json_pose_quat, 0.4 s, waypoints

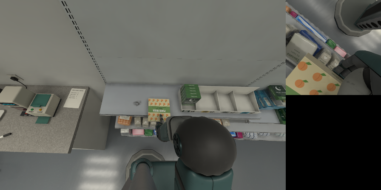R 62 455 124, 6 89 -44, -11 -44 -89, 39, tips 15 20 124, 21 74 126, 4 74 125. Base. Head 90 62. Camera -60 237 890, 0 47 -88, 100 0 0
{"arm": {"position": [0.062, 0.455, 0.124], "rotation": [0.528, -0.847, 0.061, 0.004], "gripper": 0.039, "thumb": [0.015, 0.020, 0.124], "index": [0.021, 0.074, 0.126], "middle": [0.004, 0.074, 0.125]}, "base": [0.000, 0.000, 0.000], "head": [1.569, 1.081]}

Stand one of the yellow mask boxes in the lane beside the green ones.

{"arm": {"rotation": [0.528, -0.847, 0.061, 0.003], "gripper": 0.027, "thumb": [0.015, 0.026, 0.124], "index": [0.021, 0.067, 0.125], "middle": [0.004, 0.070, 0.126]}, "base": [0.000, 0.000, 0.001], "head": [1.567, 1.081]}
